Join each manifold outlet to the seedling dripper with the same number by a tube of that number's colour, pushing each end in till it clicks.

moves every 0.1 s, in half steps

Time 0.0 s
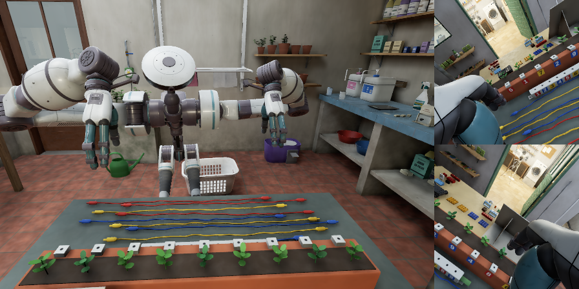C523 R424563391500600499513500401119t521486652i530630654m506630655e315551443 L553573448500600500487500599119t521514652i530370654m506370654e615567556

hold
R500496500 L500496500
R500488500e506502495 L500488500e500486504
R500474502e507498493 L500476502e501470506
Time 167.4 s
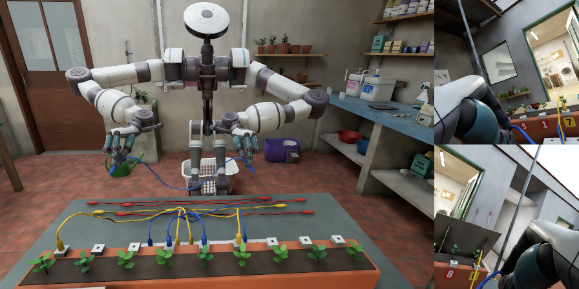C523 R409591428494573432459436435000t520546654i525567656m509554589e328535538 L532597438510573433453563562000t520452653i524431655m509446589e623559521

R563484418497496468500e535502439 L447486428493504533500e472512474
R561486414499496470500e539504438 L447486424495504531500e467510473
R558486412501496472500e541502438 L451486422499504530500e467506473
R554490409510498473500e545498438 L455488422509504529500e467502471
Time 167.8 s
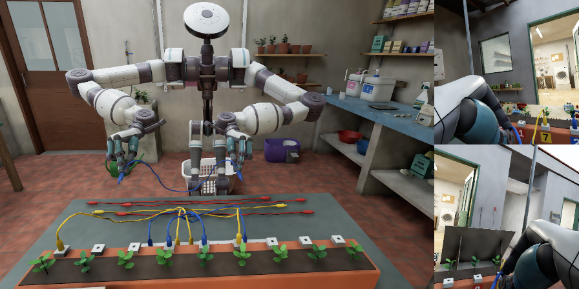C523 R423588410512573432448446434000t520546654i525567656m509554589e336535525 L521594423492572431441553561000t520452653i524431655m509446589e617561515

R552490403518500472500e547492438 L459490419515502531500e467498469
R547488399524500472500e551486437 L464488415519500532500e465494469
R543492400526500472500e553486439 L468494413523500532500e463496469
R537494398526502472500e557486439 L474494410523498532500e461494469
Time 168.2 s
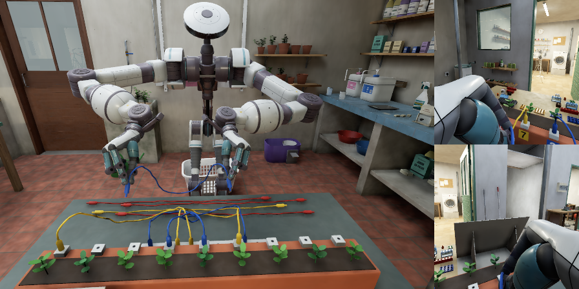C523 R434586391527578444439468427000t520546654i525567656m509554589e346533512 L512592406476577440432530567000t520452653i524431655m509446589e609561508

R531498399526504474500e561488438 L478498412523496530500e459494468
R529508397528506477500e570490435 L480512411526496526500e451496464
R527518399531504483500e580492433 L482532411530496519500e442500463
R524532409531504491500e586494434 L485556419529498513500e436502464
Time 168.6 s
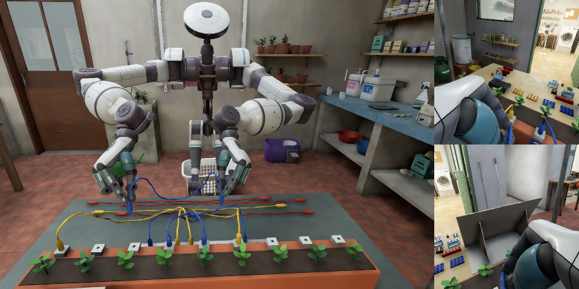C523 R441588368540583461434497425000t520546654i525567656m509554589e361531499 L506596386462581456426501568000t520452653i524431655m509446589e599560501

R519546426528502499500e587500440 L486580435529498505500e437508468
R514556451520500502500e568512458 L490598457520500500500e448524481
R507556471e544522476 L494600474510500499500e461534493
R499550488502500502500e523524490 L499588490e476536504
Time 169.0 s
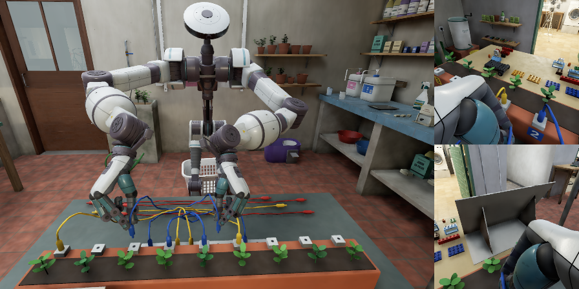C523 R444600359540587471434506426000t520546654i525567656m509554589e375533490 L504616378460585467426491567000t520452653i524431655m509446589e588564497

R498538496e512518495 L500566498e484528505
R500520500 L502538500
R500510502
R500502500 L500502500
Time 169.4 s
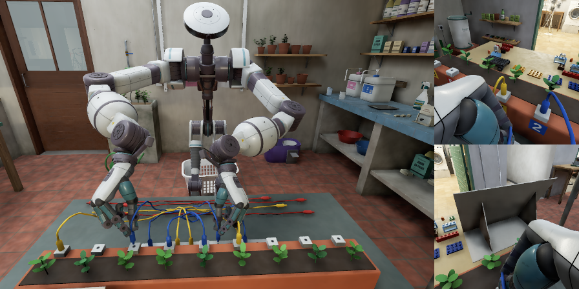C523 R444603358540587471434505425000t520546654i525567656m509554589e376535489 L505622378460585466426492567000t520452653i524431655m509446589e586568498

hold
hold
hold
L500502500
hold
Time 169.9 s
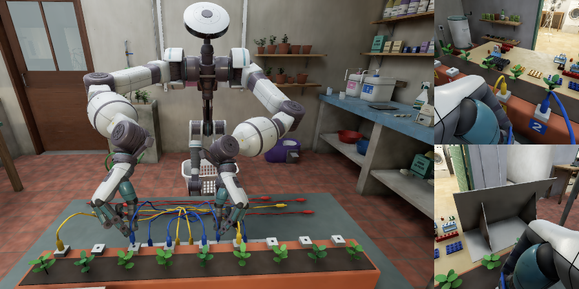C523 R444603358539587471434505426000t520546654i525567656m509554589e376535489 L504623378461585466426492567000t520452653i524431655m509446589e586568498

hold
hold
R500506500500500498500 L500508500
R498510502 L500514502498500498500
R498514502502500498500 L500518502
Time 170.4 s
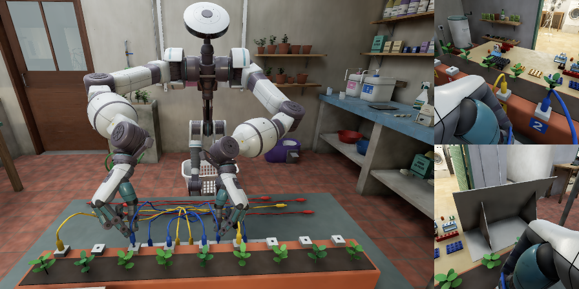C523 R444604359540587471433506426000t520546654i525567656m509554589e376536489 L505624378461586466426493567000t520452653i524431655m509446589e585569498

R500512500 L500514500
R500512500 L500512498
R500512500 L500510500
R500508500 L500510500
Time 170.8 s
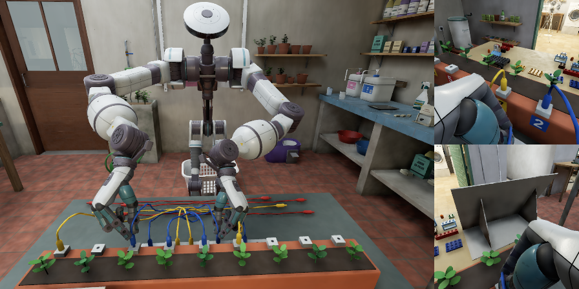C523 R444606359541587471434507426000t520546654i525567656m509554589e376537489 L504626378461585465426494567000t520452653i524431655m509446589e585570498

hold
L498508500
hold
R500508498
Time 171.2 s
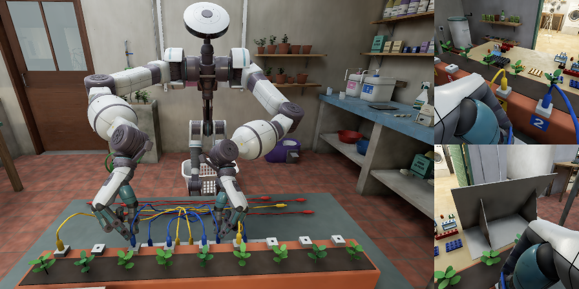C523 R444606359541587471434507426000t520546654i525567656m509554589e376537489 L504626378461585465426494567000t520452653i524431655m509446589e585570498

R500510498 L500512498
R502516498 L500516498
R500522498 L498524498
R500530498 L498530498
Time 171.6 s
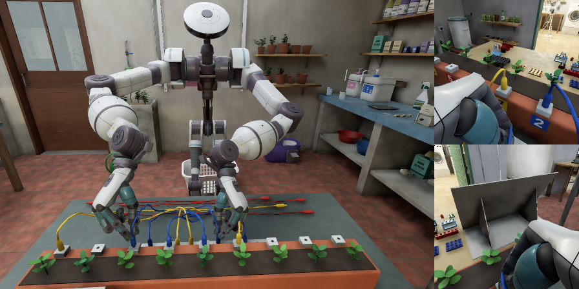C523 R444608359541587471434507425000t520546654i525566656m509554589e377538489 L505627378461585465426494567000t520452653i524431655m509446589e585571498

R498532496 L500534498
R498538496 L502538496e496508500
R497544494 L500546496e494510501
R499548492 L499550494
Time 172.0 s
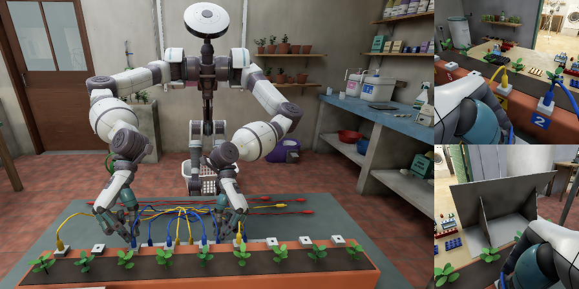C523 R444609359541586471434506425000t521546654i525566656m509554589e377540489 L505628378461585464426494567000t522453654i525432655m509446589e584571499

R499542492
R501540494 L497536492
R501524494e502498498 L495520492
R504508496e500488498 L493504495
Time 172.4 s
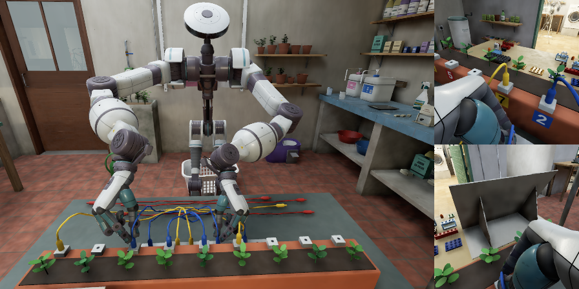C523 R444609359541586470434506425000t522546654i525566656m509554589e377540489 L505630379461585464426494567000t523454654i524431655m509446589e585572499

R504500496 L493496495
R502494498 L494492497
L496492498
hold
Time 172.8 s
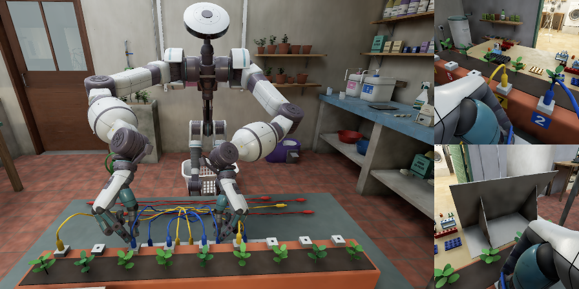C523 R444609358541587472434507426000t520546654i525566656m509554589e377538489 L505629378461585465426494567000t520452653i525432655m509446589e585571498

hold
R502498500
Rt502509498 Li501507498
Rt502506499i501496499m500500501 Lt502497499i501504499m500500501
Rt502500499i500503499m500500503 Lt502502500i500498500m500500503
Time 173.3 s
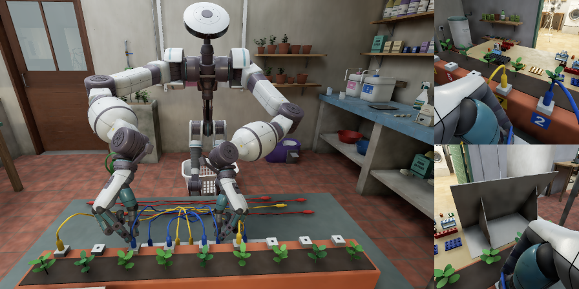C523 R444608358540587472434507426000t520546654i525567656m509554590e377538489 L505628378461586465426494567000t520452653i525432655m509446590e585571498

Rt502496499i499509500m500500504 Lt501506500i499494500m500500504
Rt502495499i499508499 Lt502507500i499493500
Rt502495500i499507500
Ri499502500 Li500498500
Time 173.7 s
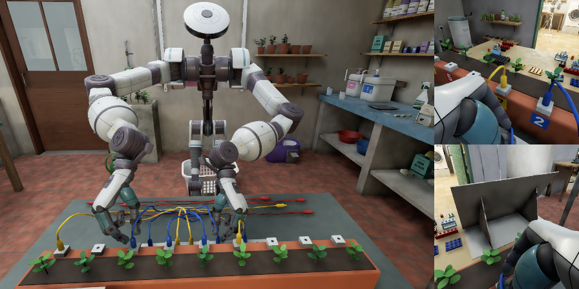C523 R444608358541587472434507426003t521541653i524575655m509554593e377538489 L504628378461585465426494567003t521459653i524425655m509446593e585570498

Rt500499500 Lt500501500
hold
Rt500501500
R498500502 L500500500t500499500
R494492505 L504492504
R489480507 L511480509
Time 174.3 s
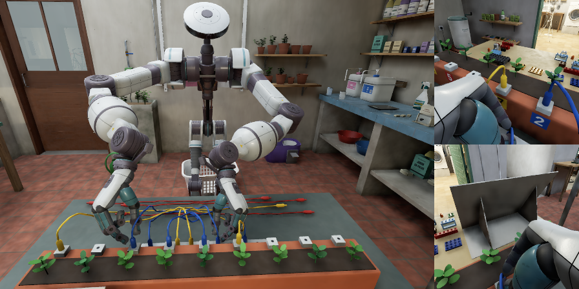C523 R444608359541587472434507426003t522542653i524575655m509554593e376538490 L504628378461585465426493567003t521459653i524425655m509446593e585570498

R480462518 L522460520
R468448527500500502500e458468522 L533446529500502498500e549472512
R461444538503496514500 L539438537505506488500e549456506
R462452544506490526500 L542440540510510475500e540448500
